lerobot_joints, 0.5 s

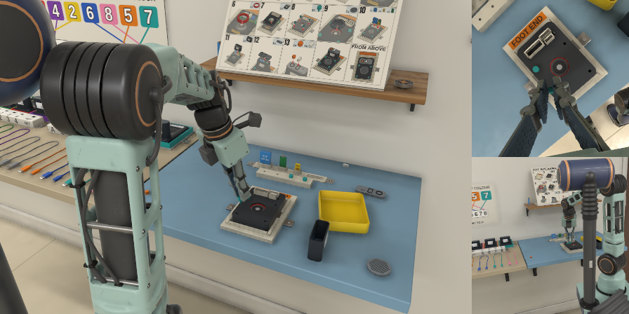R joints -42 -3 -14 116 -16 52 50, 433 149 86, 33 -6 -94, -23 -97 -2, 10. Torso joints 143. Base. Camera -148 -317 578, 68 56 -48, 63 -77 -1
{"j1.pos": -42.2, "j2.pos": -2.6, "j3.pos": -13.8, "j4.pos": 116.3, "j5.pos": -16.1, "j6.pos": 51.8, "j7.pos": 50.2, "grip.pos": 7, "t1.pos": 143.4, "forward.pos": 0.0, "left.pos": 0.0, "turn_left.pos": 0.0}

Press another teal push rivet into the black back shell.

{"j1.pos": -42.6, "j2.pos": -4.2, "j3.pos": -12.5, "j4.pos": 119.3, "j5.pos": -17.7, "j6.pos": 52.4, "j7.pos": 55.4, "grip.pos": 0, "t1.pos": 143.4, "forward.pos": 0.0, "left.pos": -0.1, "turn_left.pos": 0.0}
